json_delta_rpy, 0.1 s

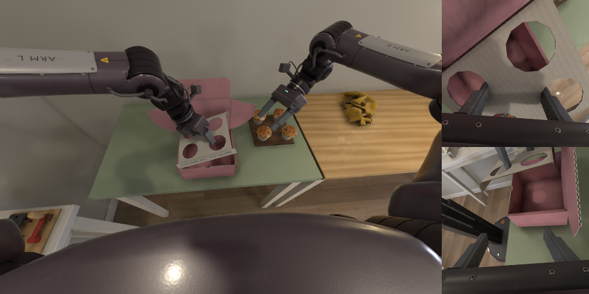R 470 -207 253, -34 65 -68, 93 15 -32, 86. L 446 25 212, 1 -33 -94, -63 -74 25, 75. Base. Head -6 57. Camera 125 -8 645, 53 -5 -84, -10 -100 0

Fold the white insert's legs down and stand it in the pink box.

{"right": {"position": {"x": 5.0, "y": -11.0, "z": -17.0}, "rotation": {"roll": -2.7, "pitch": -4.1, "yaw": 5.6}}, "left": {"position": {"x": 4.7, "y": -0.7, "z": -7.5}, "rotation": {"roll": 0.2, "pitch": 0.0, "yaw": -0.5}, "grip": 0.59}}
